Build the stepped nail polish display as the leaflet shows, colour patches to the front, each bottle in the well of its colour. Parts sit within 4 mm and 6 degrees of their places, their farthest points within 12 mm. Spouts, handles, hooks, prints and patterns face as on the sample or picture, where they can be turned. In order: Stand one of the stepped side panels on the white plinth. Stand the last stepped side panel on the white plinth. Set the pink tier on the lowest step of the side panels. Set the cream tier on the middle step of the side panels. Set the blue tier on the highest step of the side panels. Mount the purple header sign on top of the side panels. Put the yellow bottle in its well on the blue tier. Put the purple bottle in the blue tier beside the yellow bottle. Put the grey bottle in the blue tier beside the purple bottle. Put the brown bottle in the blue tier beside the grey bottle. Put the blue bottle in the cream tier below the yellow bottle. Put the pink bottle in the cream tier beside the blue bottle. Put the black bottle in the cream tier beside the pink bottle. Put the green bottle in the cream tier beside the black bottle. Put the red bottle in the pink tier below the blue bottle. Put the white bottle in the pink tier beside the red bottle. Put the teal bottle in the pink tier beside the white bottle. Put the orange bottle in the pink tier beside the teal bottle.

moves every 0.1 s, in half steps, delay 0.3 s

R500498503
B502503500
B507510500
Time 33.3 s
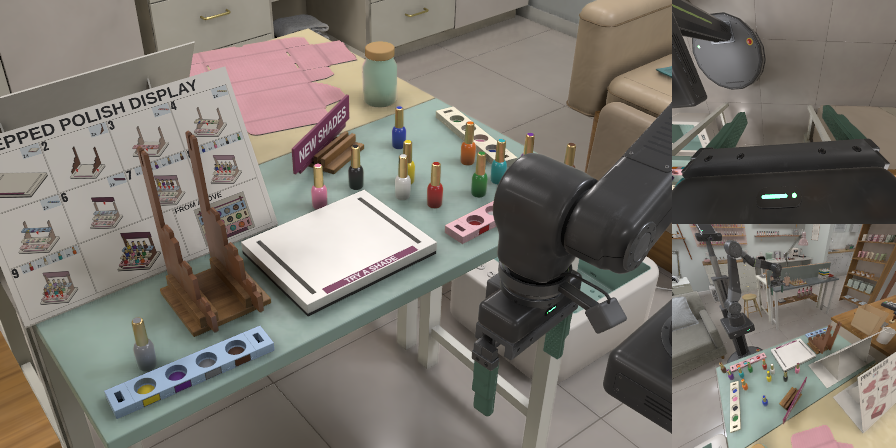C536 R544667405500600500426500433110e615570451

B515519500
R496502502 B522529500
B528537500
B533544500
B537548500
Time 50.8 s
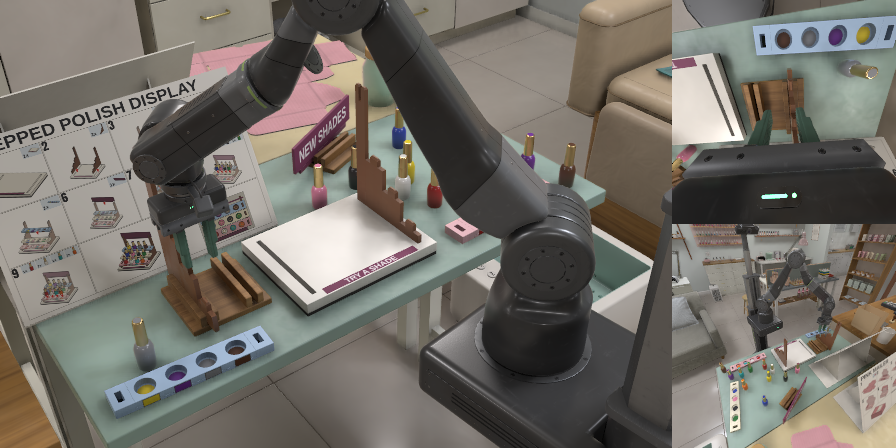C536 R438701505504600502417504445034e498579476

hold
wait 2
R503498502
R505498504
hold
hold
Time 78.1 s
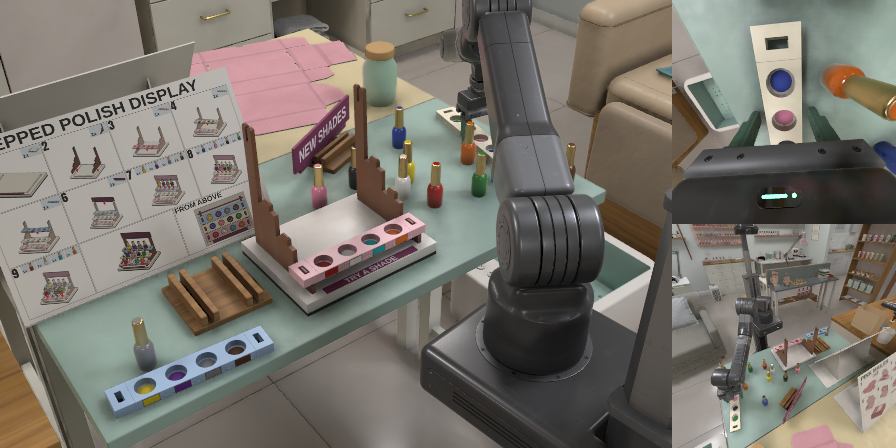C536 R570731643500600500409500458064e558623565

hold
R500486497
R500468497
R498440499500504500500
R500412497500508500500
R497396490502514501500
R493392480502522501500
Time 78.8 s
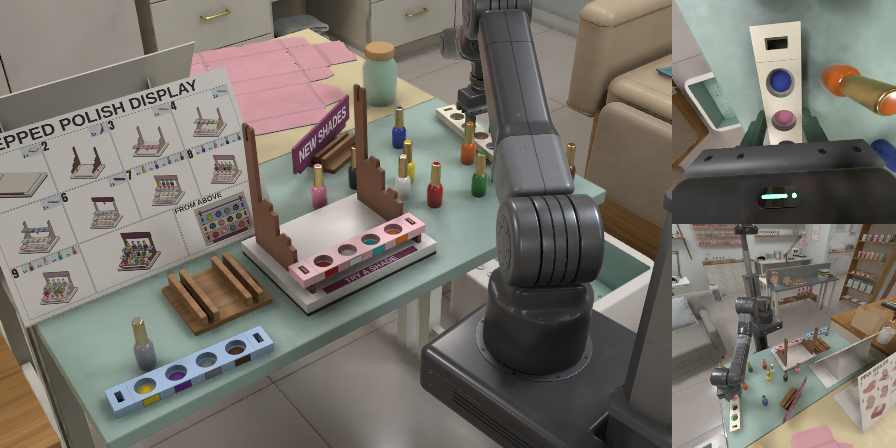C536 R570729643500600500409500458048e558622564

R486398469500526500500
R480408457500528500500
R474422442500528500500
R469436428500528500500
R463454416500530500500
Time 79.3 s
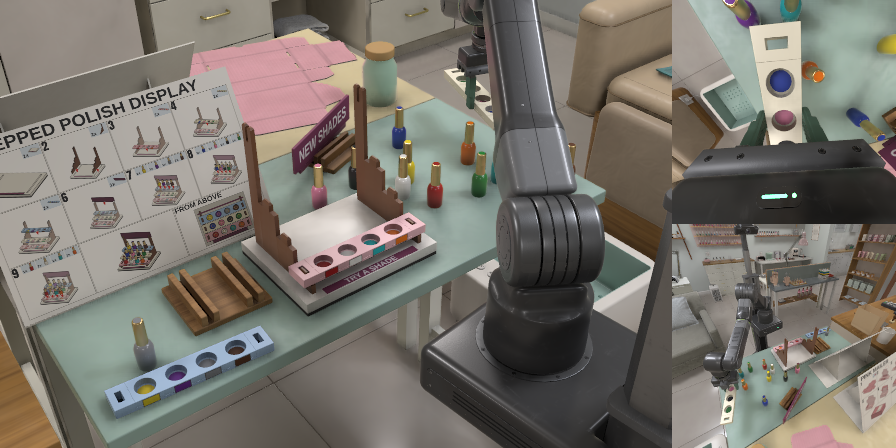C536 R569703639500600500404500473048e558606555

R459472406500532500500
R454486402500532500500
R454494399497532500500
R451500399497532500500
R447502401500532500500
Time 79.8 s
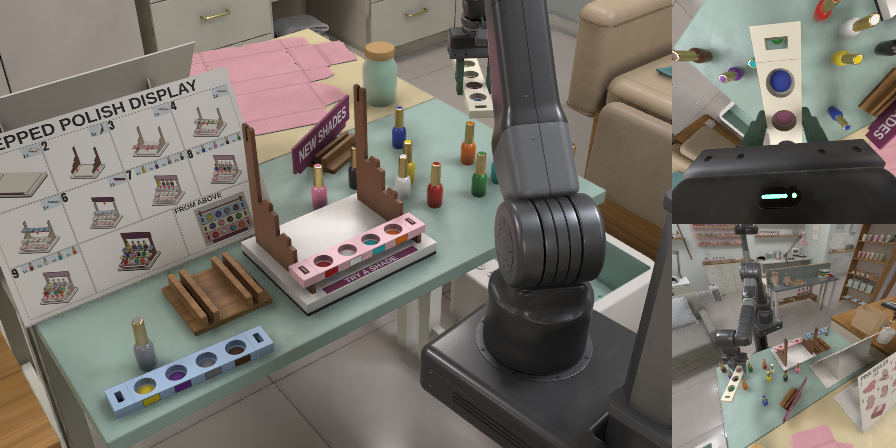C536 R561689622500600501400500498048e554586538

R443502403500532500500
R440502404500532500500
R438502407500532500500
R433502410500532500500
R430502414499532502500
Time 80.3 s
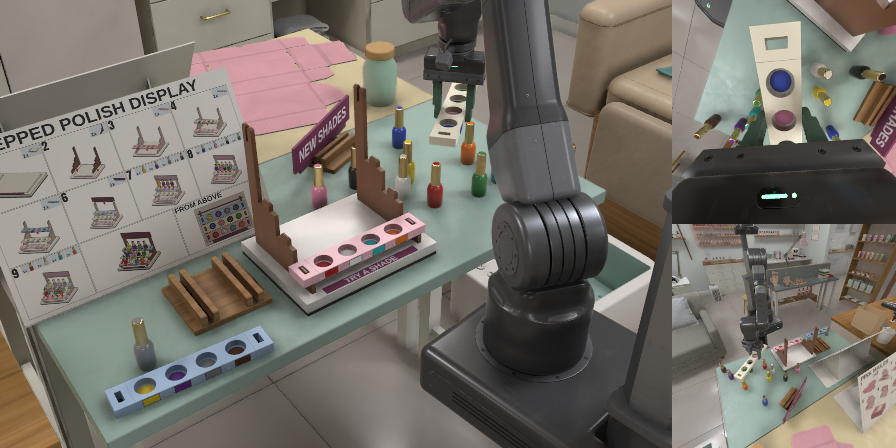C536 R546689593500600500405500531048e548573520

R428502417499532502500
R422502420500532500500
R420504424500532500500
R419506425500532500500
R416506428500530503500
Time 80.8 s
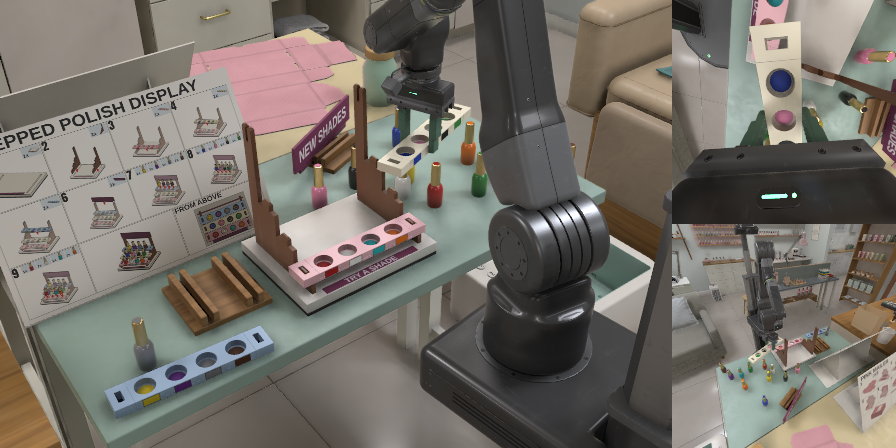C536 R528691570500600500419500558048e542567506

R415510430499524502500
R416516433500518500500
R422526440500510500500
R434534452
R452536471
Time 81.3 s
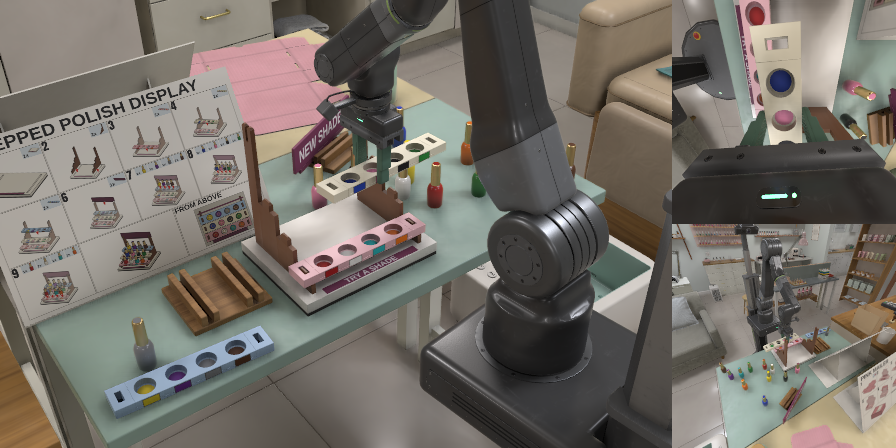C536 R505693550500600500438500578048e534565496

R473532486
R491520495
R500508500
hold
R503498500500502500500
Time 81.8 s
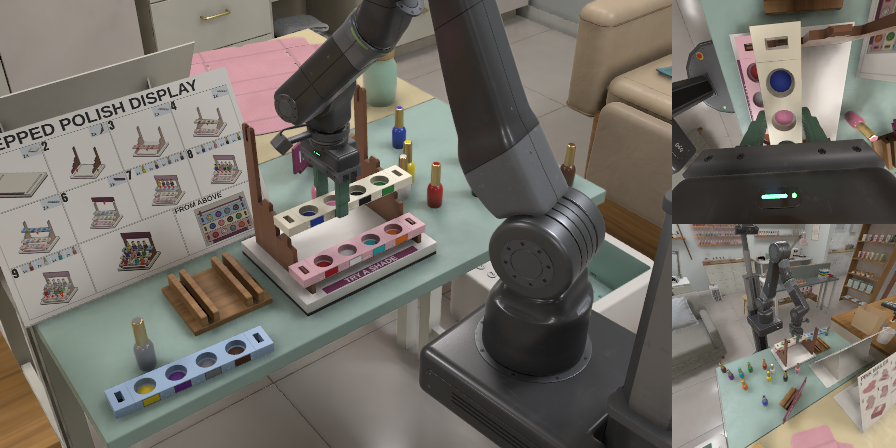C536 R490702539501600500441501581048e523569495

hold
hold
hold
hold
R503498500
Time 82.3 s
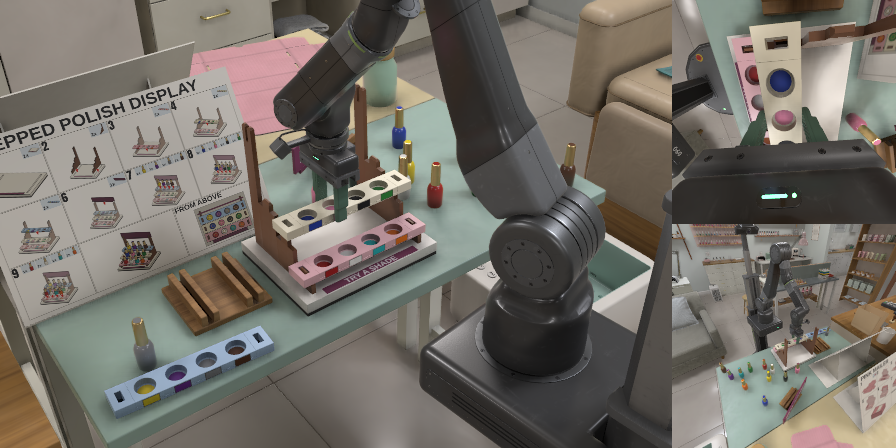C536 R490703540500600500442500582048e522570495

hold
R503498500
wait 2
R500498500
R496500502502498501500
R495502504
R495504504
R496504502
R500506500
R501508498
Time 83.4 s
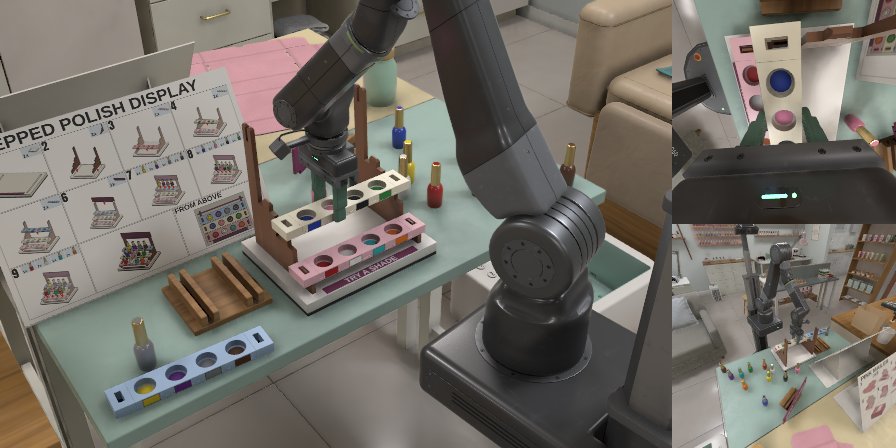C536 R489704540500600500441500581048e521570496

R503508500
R503508500
R502508497
R501506498
R501504498
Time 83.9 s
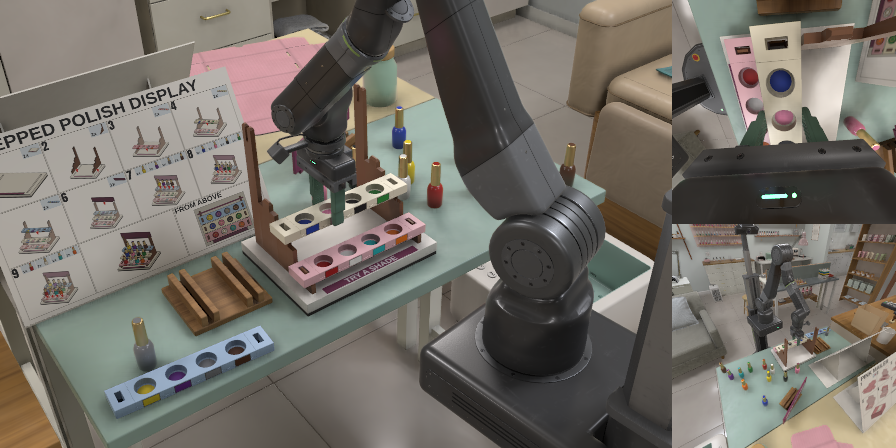C536 R488706541500600500441500581048e519572497

hold
hold
hold
hold
R501500498
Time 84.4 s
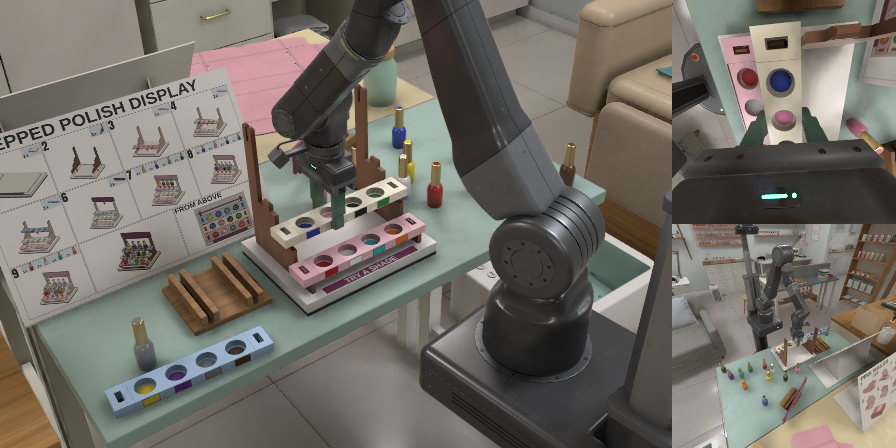C536 R488708541500600500441500581048e518572498

R500504497
R498506496
R498508496
R500508497
R500510497
R500510497
R498514499
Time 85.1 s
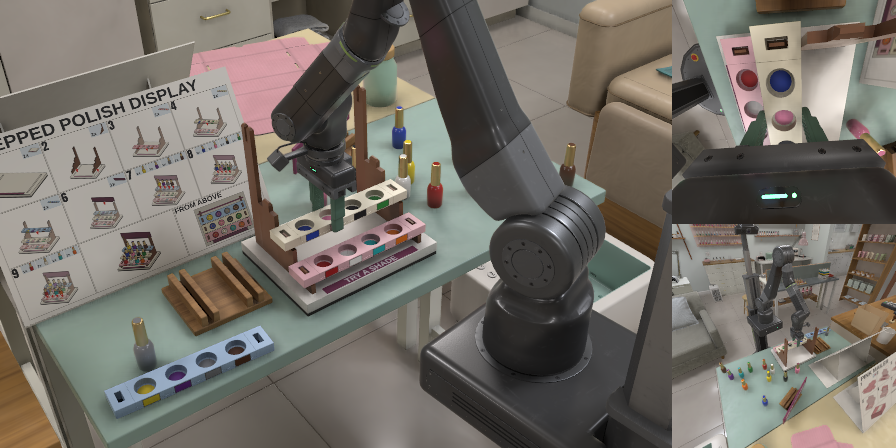C536 R488709540500600500442500581048e517573499

R500518500
R500520500
hold
R501518498
R501514498
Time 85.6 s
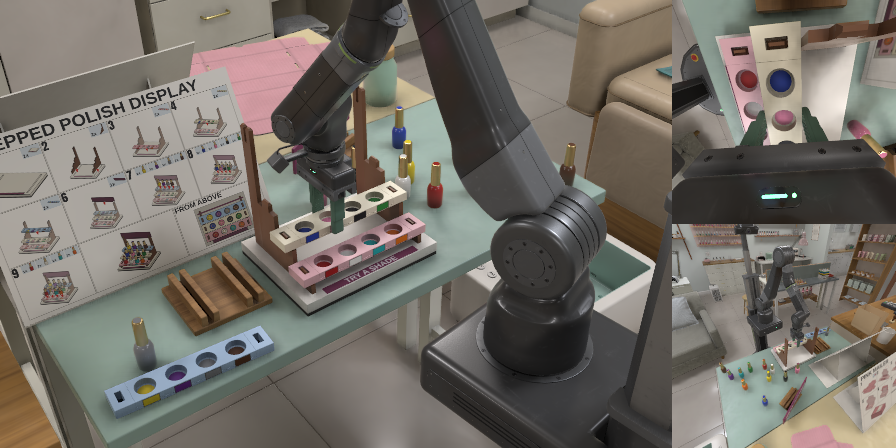C536 R488710540500600500442500581048e516574499

R501508498
R503504500
R503500500
R503498500
hold
hold
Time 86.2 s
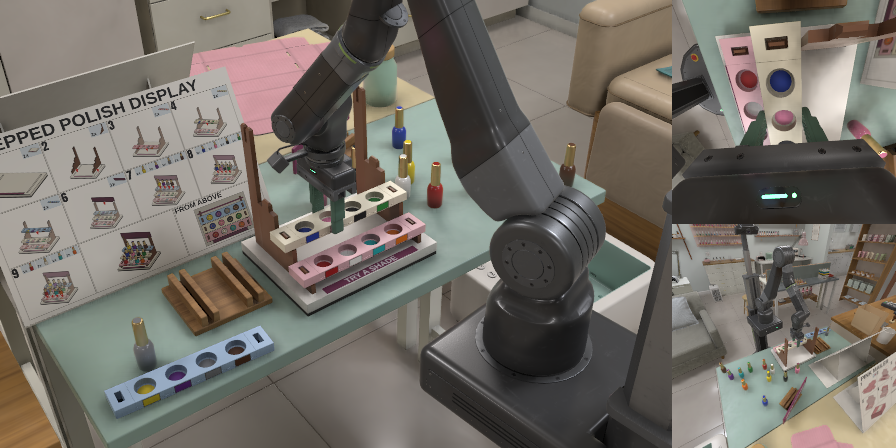C536 R488710540500600500442500581048e517573499

R501500498500500500520
hold
hold
hold
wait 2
R503496500
